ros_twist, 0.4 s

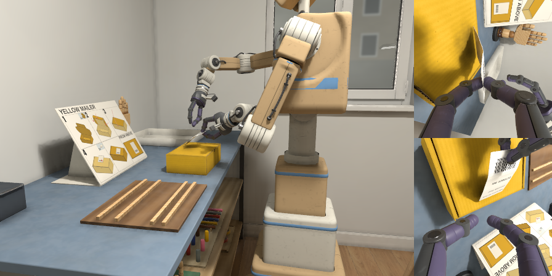R 471 -114 171, 12 53 -84, 19 82 55, 11, tips 0 -14 146, 0 13 146. L 391 -27 143, 79 -46 -40, 46 1 89, 0, tips 0 7 146, 0 -5 146. Base. Camera 27 1252 362, 26 -95 -18, -96 -27 -1

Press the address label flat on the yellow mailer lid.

right_twist: {linear: {x: 0.010, y: 0.167, z: -0.066}, angular: {x: -0.01, y: 0.00, z: -0.05}}
right_gripper: {position: 0.011}
right_thumb: {thumb_x: 0.000, thumb_y: 0.000, thumb_z: 0.000}
right_index: {index_x: 0.000, index_y: 0.000, index_z: 0.000}
left_twist: {linear: {x: -0.018, y: 0.000, z: -0.072}, angular: {x: 0.00, y: 0.38, z: 0.00}}
left_gripper: {position: 0.000}
left_thumb: {thumb_x: 0.000, thumb_y: 0.000, thumb_z: 0.000}
left_index: {index_x: 0.000, index_y: 0.000, index_z: 0.000}
cmd_vel: {linear: {x: 0.000, y: 0.001}, angular: {z: -0.002}}
